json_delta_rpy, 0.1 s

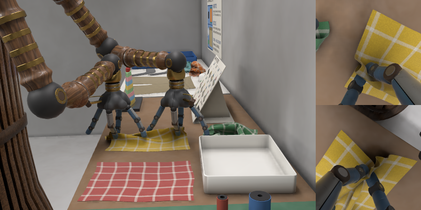R 337 160 44, 0 0 -100, 20 98 0, 0, tips 0 -13 181, 124 0 174, 0 5 181, -116 0 177. L 588 163 44, 0 0 -100, -26 -97 0, 0, tips 0 6 179, 116 0 177, 0 -12 179, -124 0 174. Base. Camera 589 -1220 522, -6 97 -26, 100 5 -4

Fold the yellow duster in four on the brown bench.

{"right": {"position": {"x": -0.5, "y": -0.2, "z": 9.4}}, "left": {"position": {"x": -0.1, "y": 0.0, "z": 9.3}}}
